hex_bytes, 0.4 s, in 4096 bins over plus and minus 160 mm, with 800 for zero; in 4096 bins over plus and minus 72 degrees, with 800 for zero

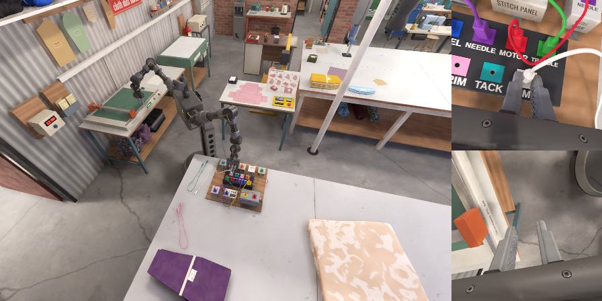R -968 1311 1886, 0 100 -1, 96 0 -28, 27. L 37 1416 995, -15 80 -58, -97 0 26, 12. Base. Camera 2391, -1 75 66, 100 1 0

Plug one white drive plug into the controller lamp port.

800800800800800800C1C7C77F9857800800800FFF800800800
